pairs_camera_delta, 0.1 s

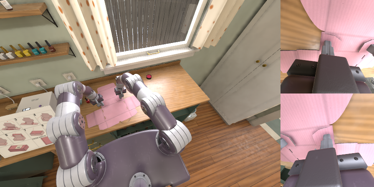R -191 34 952, -15 64 76, 88 -26 40, 0. L -347 98 905, 15 50 85, 88 -47 12, 0. Base. Camera 813, 0 -58 -81

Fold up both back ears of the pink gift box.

R: position x=+1 y=+1 z=+1 rotation rx=-0.1 ry=+0.2 rz=-0.1 | L: position x=+0 y=+1 z=+1 rotation rx=-0.1 ry=+0.0 rz=+0.0 grip=+1 | base forward=+0 left=+0 turn_left=+0.0
